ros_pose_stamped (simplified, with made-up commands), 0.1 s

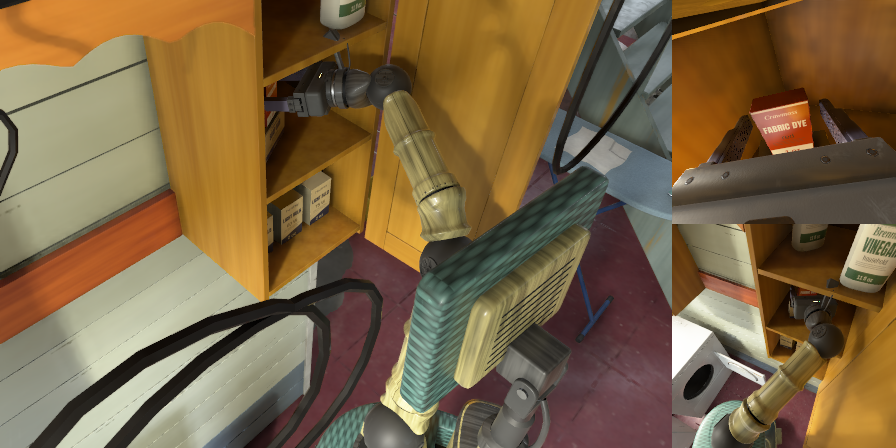R 428 -319 1787, 97 2 -22, 2 -100 0, 88. Camera 93 529 2366, 15 -69 -71, -96 -28 6
pose: {position: {x: 0.4276, y: -0.3193, z: 1.7870}, orientation: {x: -0.782, y: -0.009, z: -0.624, w: 0.007}}
gripper: {position: 0.0883}

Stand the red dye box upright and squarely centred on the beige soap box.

pose: {position: {x: 0.4275, y: -0.3192, z: 1.7871}, orientation: {x: -0.782, y: -0.008, z: -0.623, w: 0.008}}
